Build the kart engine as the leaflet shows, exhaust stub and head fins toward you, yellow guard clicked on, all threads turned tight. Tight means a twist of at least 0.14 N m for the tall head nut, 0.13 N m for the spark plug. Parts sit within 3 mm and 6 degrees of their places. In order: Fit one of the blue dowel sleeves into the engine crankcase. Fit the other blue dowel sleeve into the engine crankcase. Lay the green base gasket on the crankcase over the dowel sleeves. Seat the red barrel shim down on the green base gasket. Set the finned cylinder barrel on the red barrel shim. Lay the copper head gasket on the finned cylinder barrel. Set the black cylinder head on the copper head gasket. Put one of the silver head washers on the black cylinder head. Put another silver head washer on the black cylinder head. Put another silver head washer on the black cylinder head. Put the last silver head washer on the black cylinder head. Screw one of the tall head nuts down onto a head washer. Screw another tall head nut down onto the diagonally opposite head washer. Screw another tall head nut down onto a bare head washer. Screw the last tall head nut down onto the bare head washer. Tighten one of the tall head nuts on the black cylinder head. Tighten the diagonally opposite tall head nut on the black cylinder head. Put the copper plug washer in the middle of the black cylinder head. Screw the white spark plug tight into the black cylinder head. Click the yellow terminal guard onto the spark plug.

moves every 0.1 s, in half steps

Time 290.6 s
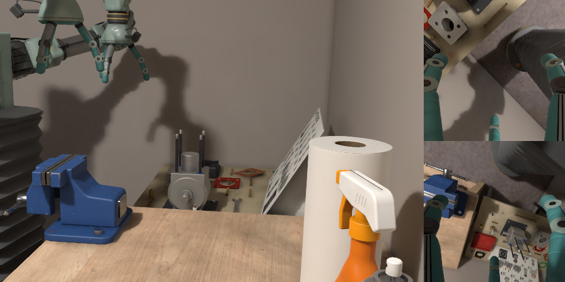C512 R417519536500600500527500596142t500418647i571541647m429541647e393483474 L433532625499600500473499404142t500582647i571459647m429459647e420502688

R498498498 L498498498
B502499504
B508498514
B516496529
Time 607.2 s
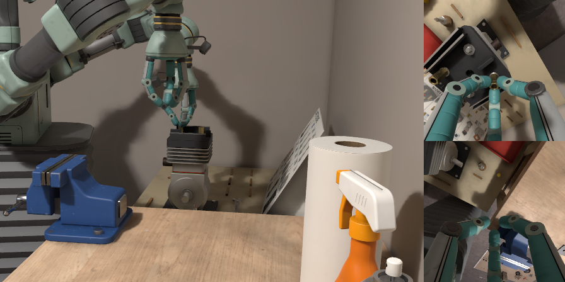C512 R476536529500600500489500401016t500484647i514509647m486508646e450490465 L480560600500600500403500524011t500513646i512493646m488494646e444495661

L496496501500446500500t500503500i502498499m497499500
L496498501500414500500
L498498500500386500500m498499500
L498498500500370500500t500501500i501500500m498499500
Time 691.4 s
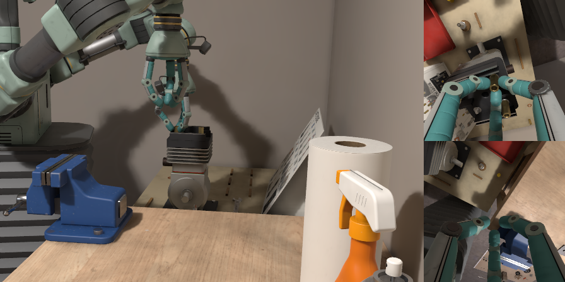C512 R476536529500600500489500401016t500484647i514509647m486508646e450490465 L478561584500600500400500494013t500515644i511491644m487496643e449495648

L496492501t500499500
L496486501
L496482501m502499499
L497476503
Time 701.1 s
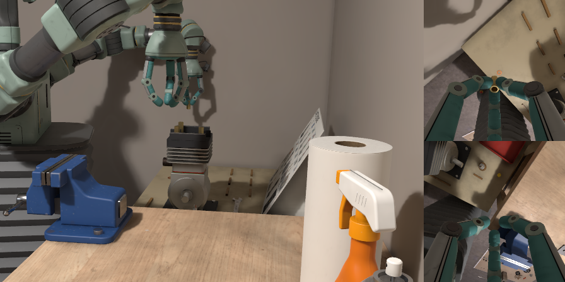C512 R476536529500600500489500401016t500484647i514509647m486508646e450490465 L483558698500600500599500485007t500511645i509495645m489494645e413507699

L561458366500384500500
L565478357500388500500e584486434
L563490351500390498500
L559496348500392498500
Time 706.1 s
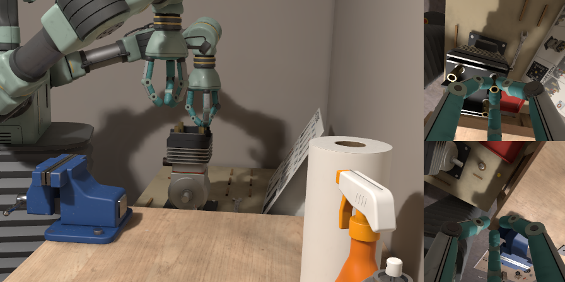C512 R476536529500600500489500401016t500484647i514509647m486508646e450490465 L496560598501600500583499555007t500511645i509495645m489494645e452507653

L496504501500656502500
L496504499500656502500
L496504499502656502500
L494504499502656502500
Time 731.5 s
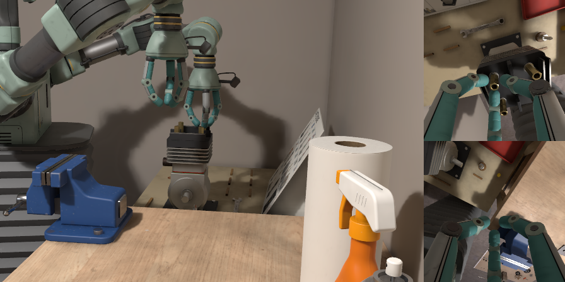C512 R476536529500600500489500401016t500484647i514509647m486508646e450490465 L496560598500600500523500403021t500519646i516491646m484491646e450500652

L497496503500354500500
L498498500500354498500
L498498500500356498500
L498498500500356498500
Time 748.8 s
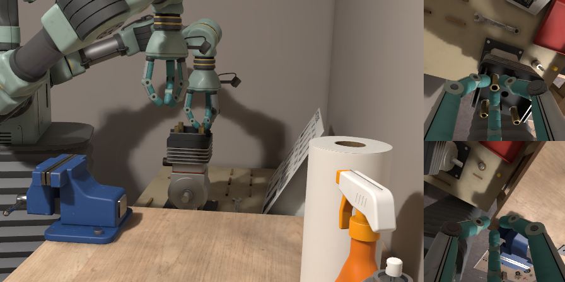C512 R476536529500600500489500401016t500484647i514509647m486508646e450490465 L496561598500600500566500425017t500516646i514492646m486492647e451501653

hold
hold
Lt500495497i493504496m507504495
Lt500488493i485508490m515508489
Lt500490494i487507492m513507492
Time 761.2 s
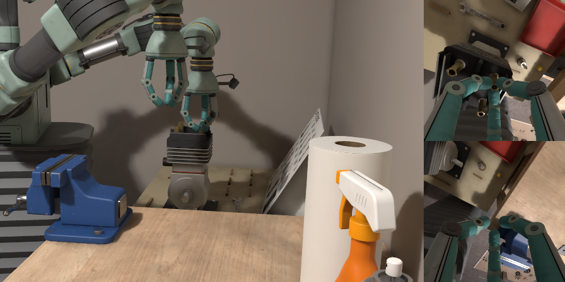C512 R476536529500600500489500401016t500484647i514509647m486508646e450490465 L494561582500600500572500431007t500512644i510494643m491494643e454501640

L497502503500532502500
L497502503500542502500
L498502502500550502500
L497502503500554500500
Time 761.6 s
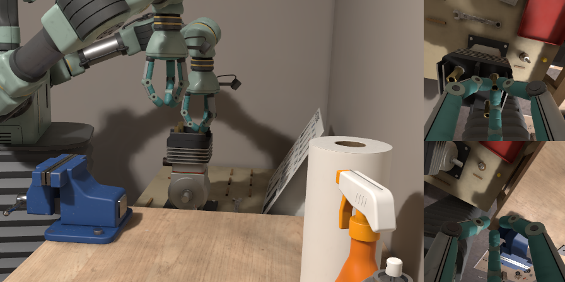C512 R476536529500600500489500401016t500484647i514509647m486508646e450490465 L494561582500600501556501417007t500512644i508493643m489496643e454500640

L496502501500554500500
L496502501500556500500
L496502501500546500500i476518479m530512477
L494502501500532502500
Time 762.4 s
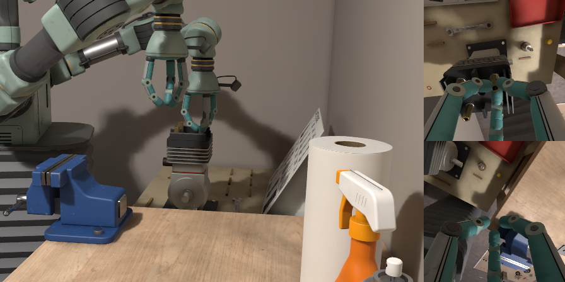C512 R476536528500600500489500401016t500484647i514509647m486508646e450490465 L495561582500600500527500404007t500512644i506492643m488498643e454499640

L494500501500502500500t499478485i480521480m532509476
L494502501500510500500
L494502501500518500500
L494502501500520500500
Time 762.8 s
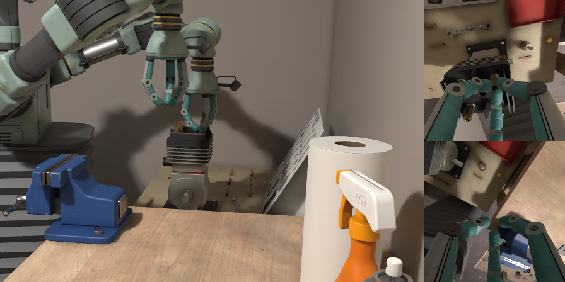C512 R476536529500600500489500401016t500484647i514509647m486508646e450490465 L495561582500600500523500403007t500512644i506492643m488498643e454499640

Lt499478486i480522480m533508477
hold
Lt499478485
Lt499478485i480523479m533508476
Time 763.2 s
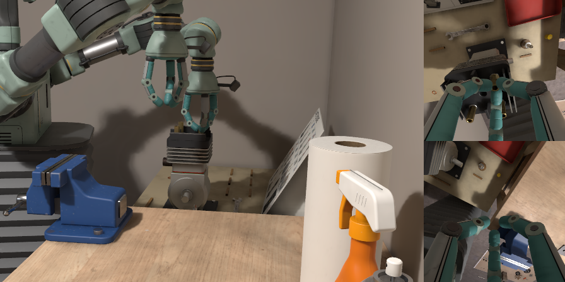C512 R476536528500600500489500401016t500484647i514509647m486508646e450490465 L495561582500600500519500402007t500512644i507492643m489497643e454499640

Lt499478485m533507476
L494502501500506500500t499478485i481523479
L494502501500514500500t499478485i481524479
L494502501500522500500t498478485m533507476
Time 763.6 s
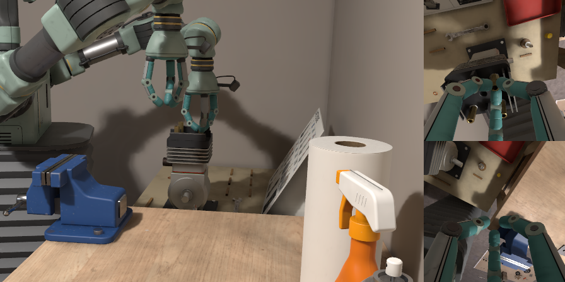C512 R476536529500600500489500401016t500484647i514509647m486508646e450490465 L495561582500600500516500401007t500512644i507493643m489497643e453499640

L494502501500528500500t498478485
L496502501500526502500t498478485
Lt498478485i481524479m534506476
Lt498477485
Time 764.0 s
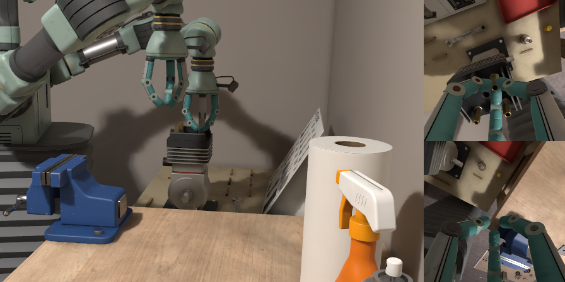C512 R476536529500600500489500401016t500484647i514509647m486508646e450490465 L495561582500600500504500400007t500512644i507493643m489497643e453499640

Lt498478485i481525479
Lt498478485
Lt498478485
L494502501500504500500t498478485m534505475
L494502501500510500500t498478485i482526479
L494502501500520500500t498478485
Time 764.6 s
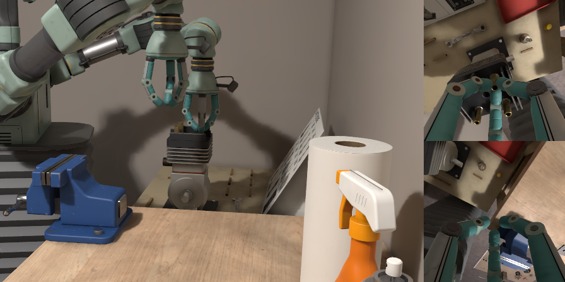C512 R476536528500600500489500401016t500484647i514509647m486508646e450490465 L495561582500600500502500400007t500512644i508493643m489497643e453499640

L496500501500526500500t498478486m534505476
L496500501500528500500t498477485
L496502501500522500500t498477486i481527479m534504476
Lt498477485
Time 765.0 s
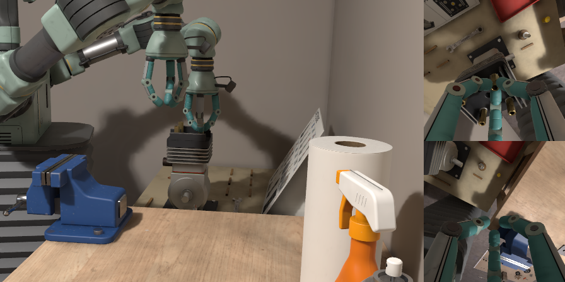C512 R476536529500600500489500401016t500484647i514509647m486508646e450490465 L494561582500600500490500401007t500512644i508493643m489496643e453499640

Lt498477485i482527478
Lt498477485
Lt497477485
Lt497477485i482528478m535504476
L497502503500508500500t497477485
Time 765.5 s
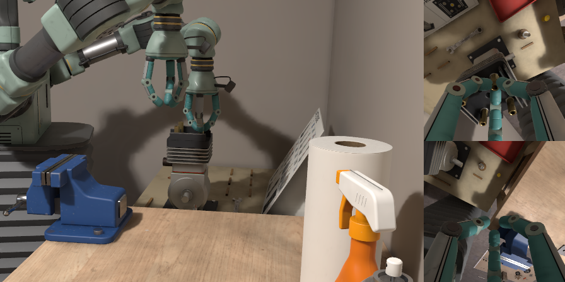C512 R476536529500600500489500401016t500484647i514509647m486508646e450490465 L494561582500600500489500401007t500512644i508493643m490496643e453499640

L497502503500516500500t497477485m535503476
L497502503500524500500t497477485
L497502503500530500500t497477485
L497502503500528500500t497477485
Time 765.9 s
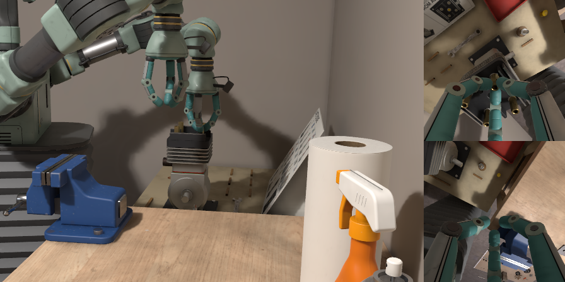C512 R476536528500600500489500401016t500484647i514509647m486508646e450490465 L494561582500600500478500402007t500512644i508493643m490496643e453499640

Lt497477485
Lt497477485i482529478
Lt497477485
Lt497477485i482529477m535502475
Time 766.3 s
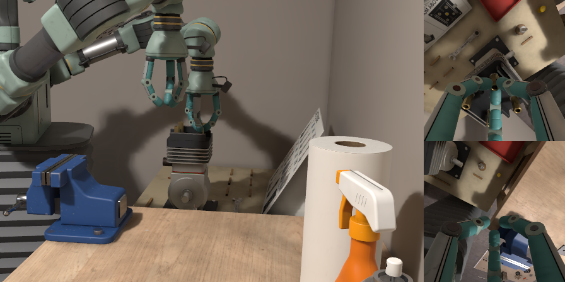C512 R476536528500600500489500401016t500484647i514509647m486508646e450490465 L494561582500600500473500404007t500512644i509493644m490496643e453498640

Lt497477485
Lt498482489i483522482m529504481
Lt499494497i494507496m510502496
Lt500501500i501500500m499500500
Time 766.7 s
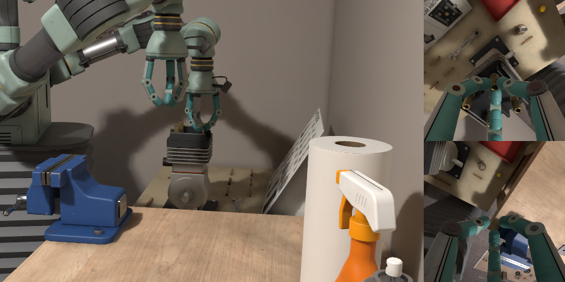C512 R476536529500600500489500401016t500484647i514509647m486508646e450490465 L495561582501600500473500404009t500513644i509493644m489497644e453498640

Lt500502500i502499500m499499500
Lm499498500
L496500501
Li502500500
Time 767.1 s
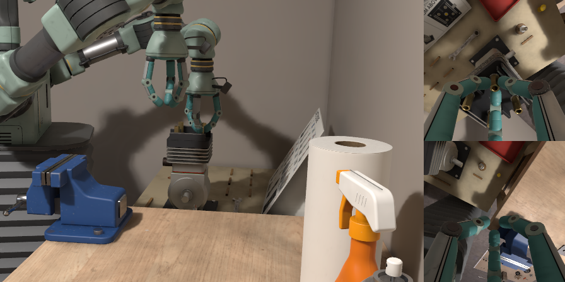C512 R476536529500600500489500401016t500484647i514509647m486508646e450490465 L494561582500600500472500404012t500515644i511492644m487495644e453499640

L496492501t500502501i504499501m498498501
L496484501t500504502i505498502m497497502
L496474501t500504502i504499502m496496502
L497466503500498500500t500504502i503499502
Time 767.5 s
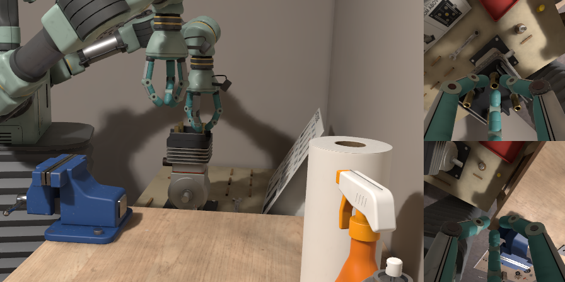C512 R476536529500600500489500401016t500484647i514509647m486508646e450490465 L494559582500600500472500404020t500518646i515490646m484492645e453498640

L490466510500484500500t500502501i502499501m498498501
L484468520500464500500
L471476535500434500500t500501500i501500500m499499501
L461486547500410500500i501500500
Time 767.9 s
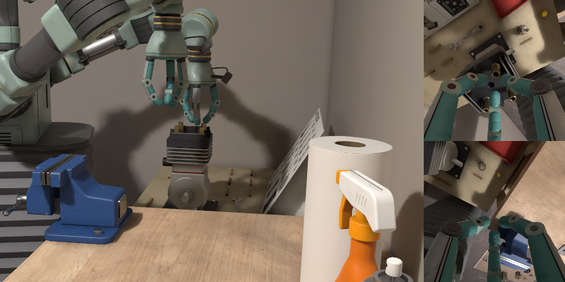C512 R476536528500600500489500401016t500484647i514509647m486508646e450490465 L492555585500600501492501400024t500520647i517490646m483490646e451495642

L453492555500390498500e484508567
L450496560500382498500e483512571
L450496560500380498500
L453498557498386500500
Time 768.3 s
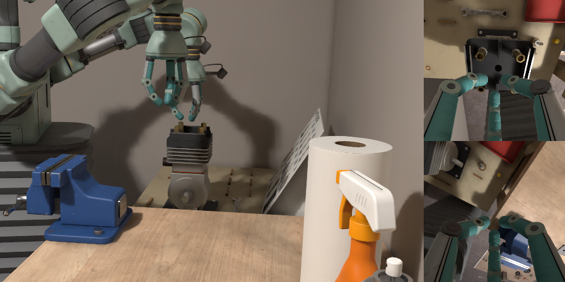C512 R476536529500600500489500401016t500484647i514509647m486508646e450490465 L485555594500600501551500414025t500520647i517490647m482490647e448496653

L459506548498402500500
L467514538500424500500
L478526523500452500500
L488530513
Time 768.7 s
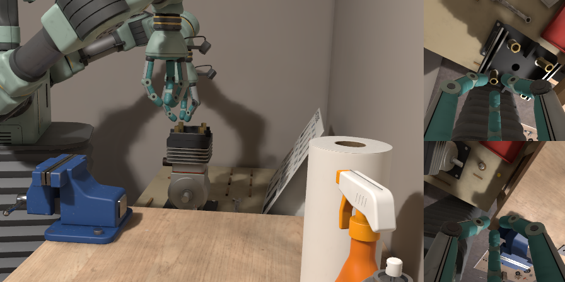C512 R476536529500600500489500401016t500484647i514509647m486508646e450490465 L480557600500600500581500441025t500520647i517490647m482490647e445498661

L495524505
hold
L498504500
hold
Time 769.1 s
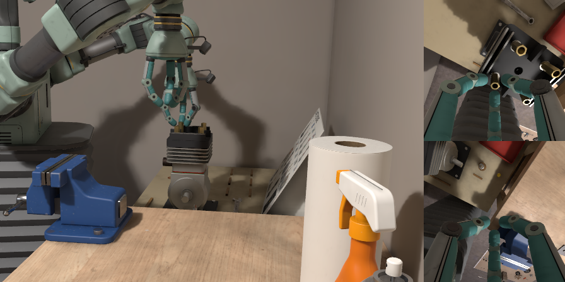C512 R476536529500600500489500401016t500484647i514509647m486508646e450490465 L480560600500600500582500443025t500520647i517490647m482490647e446500662

hold
L496498501500498500500t500496500i497502500m503502500
L498500500t500493497i492505496m509505496
L498504500t500497500i498501500m503501500
L498508500t500494497i492505496m509505496
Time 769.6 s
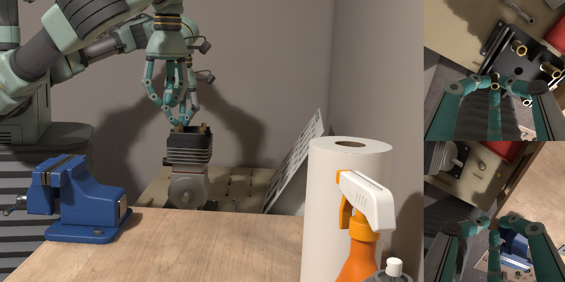C512 R476536529500600500489500401016t500484647i514509647m486508646e450490465 L480560600500600500583500444014t500516646i513493645m487493645e446500661

L496508501t500488494i485509491m515508491
Lt500500501i500500501m501500500
Lt500498499i496502498m504503498
Lt500493497i491504495m509505495
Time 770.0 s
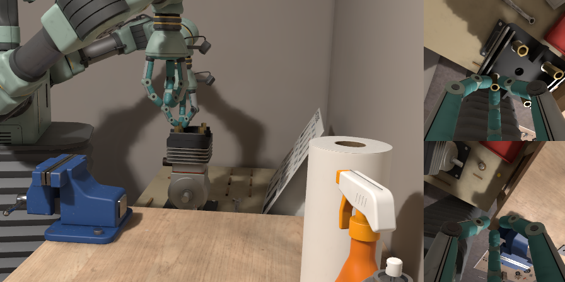C512 R476536529500600500489500401016t500484647i514509647m486508646e450490465 L480561600500600500583500444010t500514645i511494644m490494644e446501662

Lt500494497i492503496m507504496
Lt500496499i495502498m504503498
Lt500490495i487506493m511507493
Lt500481489i477513483m522513484
Lt500476484i471516476m528517476
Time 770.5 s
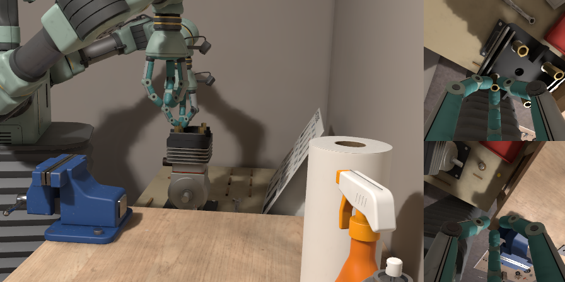C512 R476536529500600500489500401016t500484647i514509647m486508646e450490465 L480561600500600500583500444007t500512644i510495644m491495644e446501662

Lt500479486i474514479m525515479
Lt500484491i480510486m518512487
Lt500485491
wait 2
Lt500484491
L498498500500502500500
L498498500500510500500
L498498500500520500500
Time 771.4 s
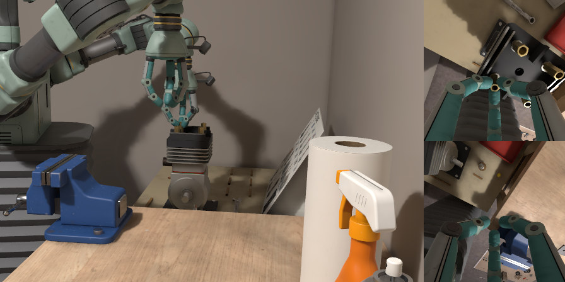C512 R476536529500600500489500401016t500484647i514509647m486508646e450490465 L480561600500600500582500443007t500513644i510495644m491495644e446501662

L498498500500532500500
L498498500500542500500
L498498500500548500500
L498498500500552500500
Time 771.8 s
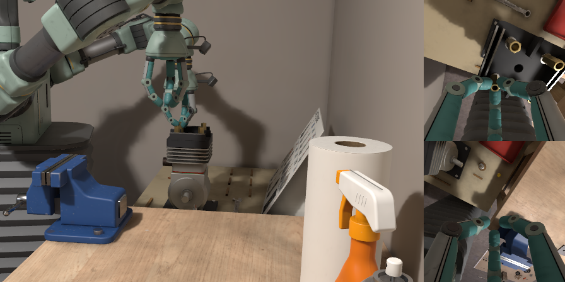C512 R476536529500600500489500401016t500484647i514509647m486508646e450490465 L480561600500600500569500428007t500512644i509494644m490496644e446500661

L498498500500554500500
L496498501500554500500i481513486m521510486
L496498501500546500500t500483490i482514486m523509485
L496498499500530500500i482515485m524509484
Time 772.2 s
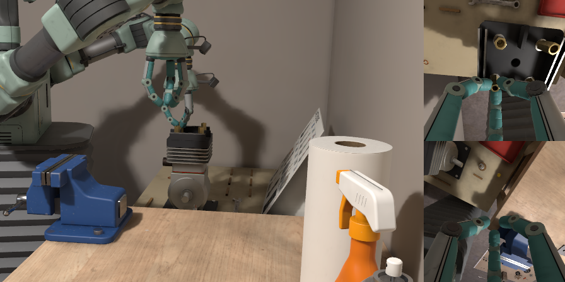C512 R476536529500600500489500401016t500484647i514509647m486508646e450490465 L480561600500600500546500411007t500512644i508493643m489497644e446499661

Lt500480488i479517482m527511481
Lt500477485i476518478m529512477
Li475519477m530513476
hold
L496498501500502500500i476520478m530512477
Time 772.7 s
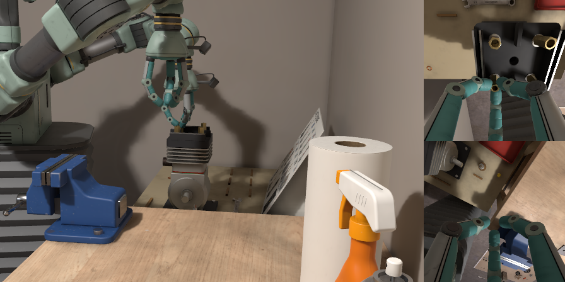C512 R476536529500600500489500401016t500484647i514509647m486508646e450490465 L480561600500600500540500409007t500512644i508493643m489497644e446499661

L496498501500514500500
L496498501500526500500
L496498499500538500500
L496498499500540500500m531511477
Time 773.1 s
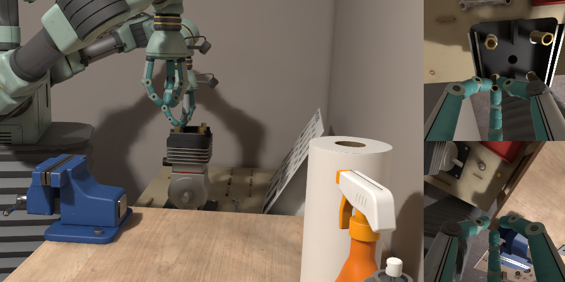C512 R476536529500600500489500401016t500484647i514509647m486508646e450490464 L480561600500600500531500405007t500512644i508493643m489497644e446499661

L496498499500532500500
Li477521478m531511476
hold
hold
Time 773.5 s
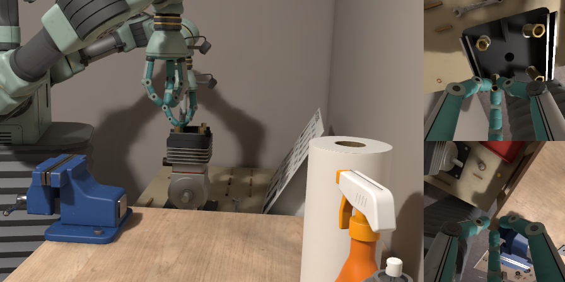C512 R476536529500600500489500401016t500484647i514509647m486508646e450490465 L480561600500600500518500402007t500512644i508493643m489497644e446499661

hold
L496498501500514500500
L496498501500528500500i478522478m532510476
L496498501500540500500
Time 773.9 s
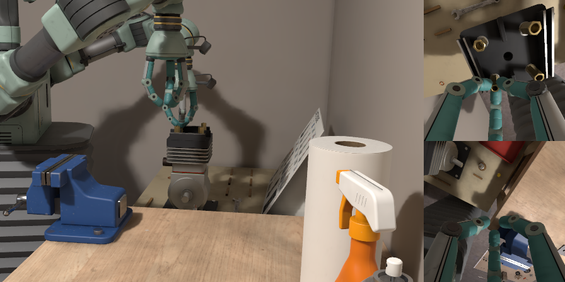C512 R476536529500600500489500401016t500484647i514509647m486508646e450490465 L480561600500600500510500400007t500512644i508493643m489497644e445498661

L496498501500542500500
L496498501500532500500
hold
Lt499477485i479524478m533508476
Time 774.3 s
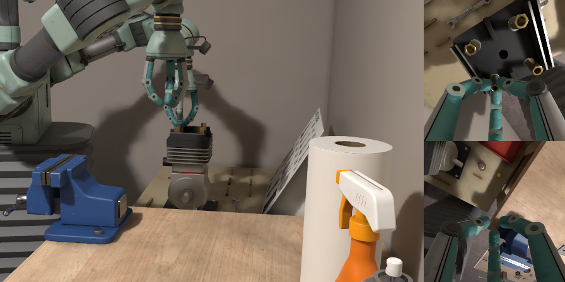C512 R476536529500600500489500401016t500484647i514509647m486508646e450490465 L480561600500600500494500400007t500512644i507492643m489497644e445498661

hold
hold
L496498501500510500500
L496498501500520500500t499477485i480526478m533507476
hold
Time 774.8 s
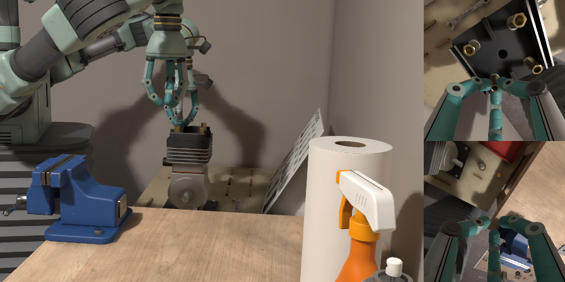C512 R476536529500600500489500401016t500484647i514509647m486508646e450490465 L480561600500600500490500400007t500512644i508492643m489497644e445498661

L496498501500514500500
hold
Lt499477485i480526477m534506476
hold
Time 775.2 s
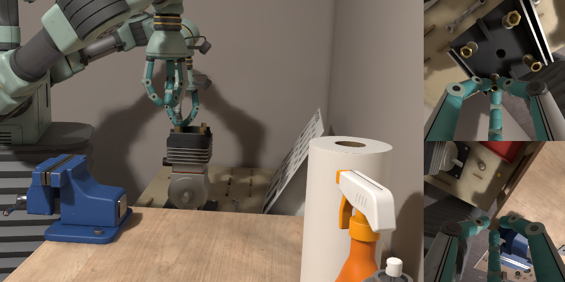C512 R476536529500600500489500401016t500484647i514509647m486508646e450490465 L480561600500600500485500401007t500512644i508493643m489497644e445498661

Lt499477485i480527477
L496498501500506500500t499477485
L496498501500514500500t499477485
L496498501500522500500t499477485i480527477m534506476
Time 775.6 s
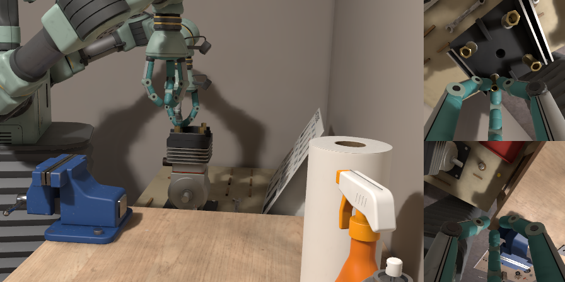C512 R476536529500600500489500401016t500484647i514509647m486508646e450490465 L480561600500600500483500401007t500512644i508493643m490496644e445498661

L496498501500528500500t499477485
L496498501500526500500t499477485i480528477m534505476
Lt498477485
Lt498477484i480529476
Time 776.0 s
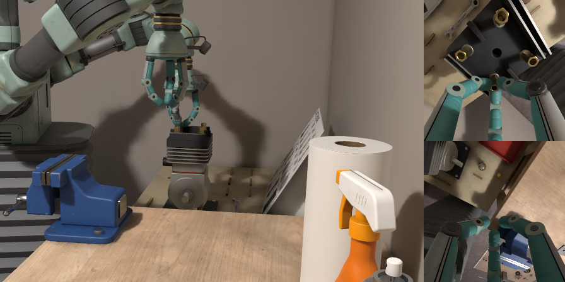C512 R476536529500600500489500401016t500484647i514509647m486508646e450490465 L480561600500600500471500404007t500512644i508493644m490496644e445497661

Lt498477485
Lt498477484m534504476
Lt498477484i480529475
L496498501500504500500t498477484
L496498501500512500500t498477484i481530475
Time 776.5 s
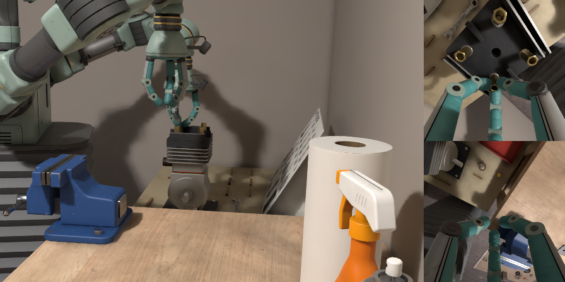C512 R476536529500600500489500401016t500484647i514509647m486508646e450490465 L480561600500600500470500405007t500512644i508492644m490496644e445497661

L496498501500520500500t498477484m534503476
L496498501500520500500t498477484
L498498500t498477485i480531475m533503477
Lt498478485i479532474m531502478
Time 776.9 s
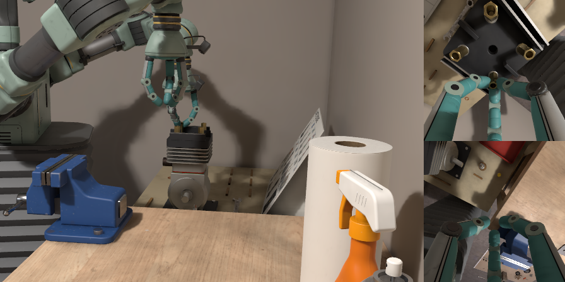C512 R475536529500600500489500401016t500484647i514509647m486508646e450490465 L479561601499600500462500408005t500511643i512493645m494497642e445497661

Lt498478486m529501480
Lt498478486m528500481
Lt498478486
Lt499488494i484515488m515501491
Lt500500499i499500500m500501500
Lt500501500i501500500m499499500
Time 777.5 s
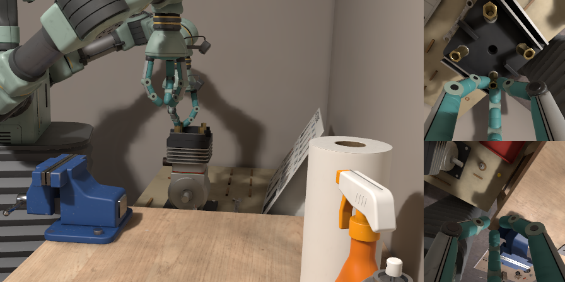C512 R476536529500600500489500401016t500484647i514509647m486508646e450490465 L479561600499600500461500408007t500512644i512491645m493497643e445497661

Lt500503500i503500500m499498500
hold
Lm502499499
L500496500
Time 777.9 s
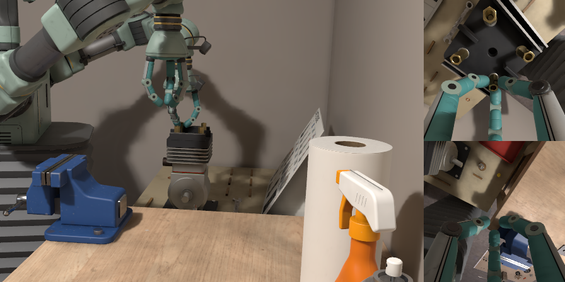C512 R476536529500600500489500401016t500484647i514509647m486508646e450490465 L480561600499600500460500408013t500515644i515491645m489496644e445497661

L500492500t500498500m504500498
L500486500
L500482500m505499498
L500474500t500499499m505500497
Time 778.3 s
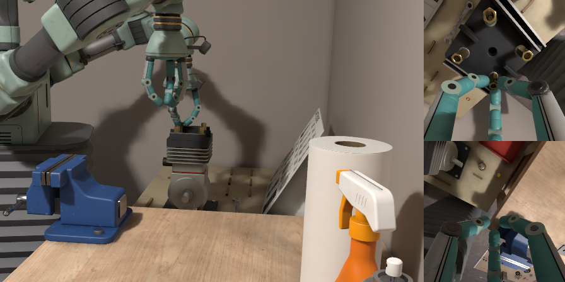C512 R476536529500600500489500401016t500484647i514509647m486508646e450490465 L480560600499600500460500408013t500514644i515491645m489495644e445497660

L498468500i500501500m506500497
L498468500
L498478500t500501500m500499499
Lt500504502i501499501m493497503
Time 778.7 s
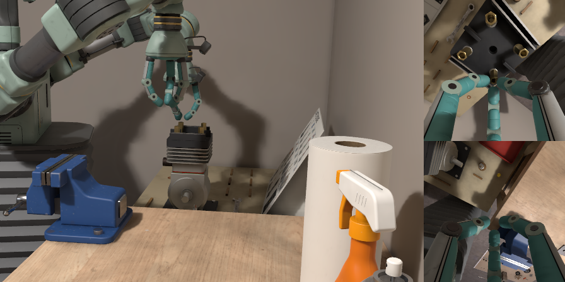C512 R476536529500600500489500401016t500484647i514509647m486508646e450490465 L480556600500600500461500408010t500514643i515492645m493495641e444494660

Lt500505503i502498502m490496505
Lt500505502i502498501m491496504
Lt500504502i502499501
Lm497498501
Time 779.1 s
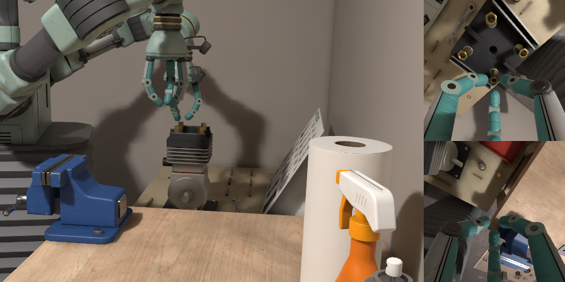C512 R476536529500600500489500401016t500484647i514509647m486508646e450490465 L480556600500600500461500408024t500520647i517490647m483490646e444494660

hold
L495496513
L493496532
L489498564500498500500
L484498596500496500500
